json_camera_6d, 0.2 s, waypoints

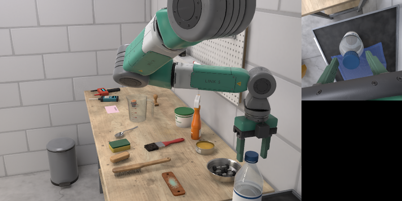R 296 160 939, 1 94 35, 97 -9 22, 66. Base. Camera 783, -1 -94 -35
{"arm": {"position": [0.296, 0.160, 0.939], "rotation": [-0.241, -0.335, 0.911, 0.971, -0.091, 0.223], "gripper": 0.066}, "base": [0.000, 0.000, 0.000]}

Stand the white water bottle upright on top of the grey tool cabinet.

{"arm": {"position": [0.296, 0.144, 0.933], "rotation": [-0.241, -0.335, 0.911, 0.971, -0.090, 0.223], "gripper": 0.066}, "base": [0.000, 0.000, 0.000]}
